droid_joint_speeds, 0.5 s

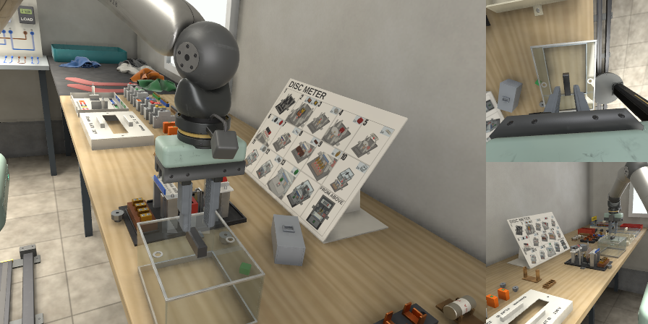R joints 35 34 -24 85 14 64 32, 406 -443 145, 0 0 -100, -100 5 0, 25. Torso joints 469. Base. Camera 229 -834 414, 49 79 -38, 87 -49 10

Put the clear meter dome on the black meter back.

[0.01, 0.05, 0.01, 0.06, 0.02, -0.10, -0.02, 0.77, 0.000, 0.000, 0.000, 0.000]
